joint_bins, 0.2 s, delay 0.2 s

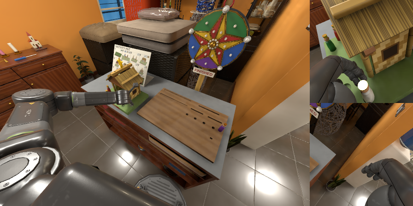R joints 7 117 23 107 -75 77 -143, 382 -397 461, 0 0 -100, 98 -17 0, 96, tips 15 -12 123, 21 106 124, 4 106 125, -13 107 122, -28 104 102. L joints 69 64 -92 108 30 -75 133, 496 377 65, 34 -15 -93, -39 -92 0, 38, tips 15 -20 125, 24 -73 125, 6 -73 126, -10 -40 65, -21 -39 59. Torso joints 336. Base. Head 20 46. Camera 73 27 608, 64 24 -73, 34 -94 -1

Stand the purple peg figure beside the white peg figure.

128 128 128 128 128 128 128 255 128 128 128 128 128 128 128 128 128 128 128 128 128 128 128 139 140 140 148 142 114 115 99 128 128 128 128 128 128 128 128 128 128 128 128 128 128 128 128 128 128 128 128 128
